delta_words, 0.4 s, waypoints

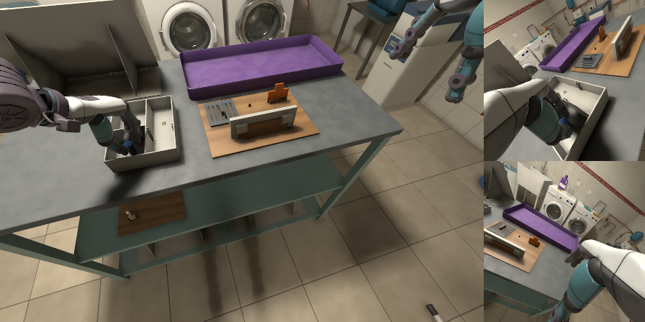R 337 206 359, 0 100 0, -19 0 98, 119, tips 21 -14 152, 30 130 154, 6 130 155. L -292 398 347, 2 100 -1, -27 0 -96, 17, tips 22 -39 153, 31 -76 154, 5 -76 154. Base. Camera 446, 0 81 59, 100 0 0

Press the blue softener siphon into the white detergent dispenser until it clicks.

R right 0t500500500i500500500 L right 1 up 10 away 1 open 5t500501500i500496500m500497500 B500500500
